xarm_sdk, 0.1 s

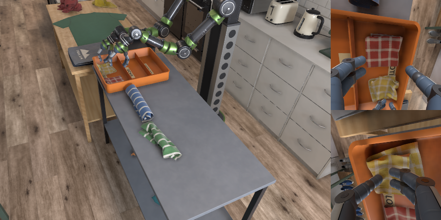R 789 -131 75, 34 -1 -94, -94 3 -34, 12, tips 0 -15 145, 12 14 147, -12 14 146. L 745 83 152, 24 -1 -97, 97 -1 24, 71, tips 0 45 146, 12 -44 147, -12 -44 147. Base. Camera 1170 1555 1083, -36 -66 -65, -90 43 5
right.set_servo_cartesian([788.9, -131.4, 75.1, -160.2, 0.2, -92.0])
right.set_gripper_position(78)
right.move_thumb(0.0, -14.5, 144.9)
right.move_index(11.5, 14.3, 146.7)
right.move_middle(-11.5, 14.0, 146.2)
left.set_servo_cartesian([745.0, 83.2, 151.6, 166.2, 0.4, 89.5])
left.set_gripper_position(481)
left.move_thumb(0.0, 44.7, 145.8)
left.move_index(11.5, -43.8, 146.6)
left.move_middle(-11.5, -43.6, 146.7)
base.move(0.0, 0.0, 0.0)

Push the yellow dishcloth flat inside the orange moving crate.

right.set_servo_cartesian([793.0, -133.9, 53.9, -160.1, 0.2, -92.1])
right.set_gripper_position(93)
right.move_thumb(0.0, -16.0, 145.7)
right.move_index(11.5, 15.0, 146.4)
right.move_middle(-11.5, 14.5, 146.3)
left.set_servo_cartesian([744.9, 83.2, 151.7, 166.2, 0.4, 89.5])
left.set_gripper_position(485)
left.move_thumb(0.0, 45.0, 145.8)
left.move_index(11.5, -44.0, 146.6)
left.move_middle(-11.5, -44.0, 146.7)
base.move(0.0, 0.1, 0.0)
